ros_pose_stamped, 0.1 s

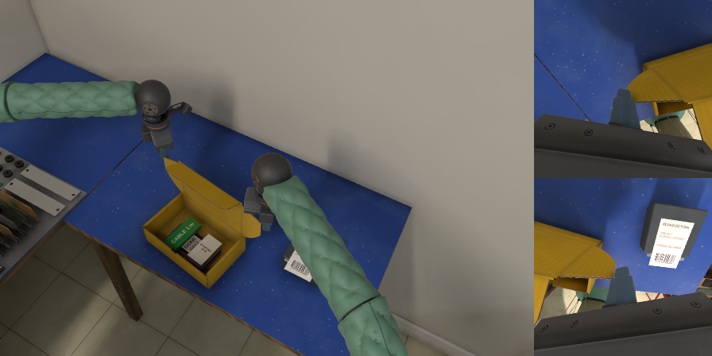R 776 -146 194, 0 0 -100, 45 -89 0, 0. L 797 221 194, 0 0 -100, -55 -84 0, 0. Base. Camera 247 -460 1154, 53 33 -78, 57 -82 5
right_pose: {position: {x: 0.7762, y: -0.1457, z: 0.1940}, orientation: {x: -0.973, y: -0.230, z: 0.000, w: 0.002}}
right_gripper: {position: 0.0000}
left_pose: {position: {x: 0.7973, y: 0.2211, z: 0.1936}, orientation: {x: -0.958, y: 0.285, z: 0.000, w: 0.000}}
left_gripper: {position: 0.0000}
base: {forward: 0.0000, left: 0.0000, turn_left: 0.000}

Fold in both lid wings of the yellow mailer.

right_pose: {position: {x: 0.7556, y: -0.1424, z: 0.1942}, orientation: {x: -0.973, y: -0.230, z: 0.001, w: 0.002}}
right_gripper: {position: 0.0002}
left_pose: {position: {x: 0.7756, y: 0.2227, z: 0.1935}, orientation: {x: -0.959, y: 0.284, z: 0.001, w: 0.000}}
